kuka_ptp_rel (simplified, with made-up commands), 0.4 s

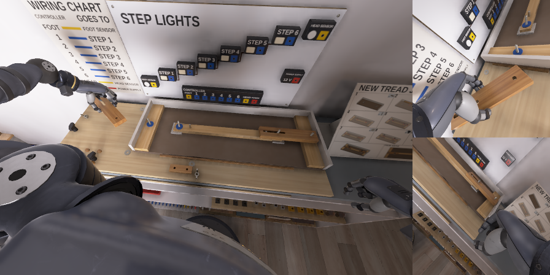R joints 58 93 -77 131 73 -38 9, 397 -313 993, 0 0 -100, 84 55 0, 8, tips 15 30 125, 15 63 126, 6 43 74, -10 40 66, -21 39 59. L joints 80 103 -97 81 122 -51 -54, 361 644 987, -8 3 -100, -94 32 8, 47, tips 15 -15 124, 23 -77 126, 6 -77 126, -10 -41 57, -22 -41 51. Torso joints 770. Base. Head 26 56. Camera 114 32 1469, 50 25 -83, 44 -90 0

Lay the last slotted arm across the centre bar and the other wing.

R: PTP_REL {A1 0.00, A2 0.01, A3 0.00, A4 0.05, A5 -0.05, A6 -0.01, A7 0.06}
R: GRIP(8.2)
L: PTP_REL {A1 0.99, A2 0.59, A3 0.54, A4 3.20, A5 2.68, A6 -7.12, A7 -12.87}
L: GRIP(32.2)
L: SET_little({little_x -0.5, little_y -1.3, little_z -1.1})
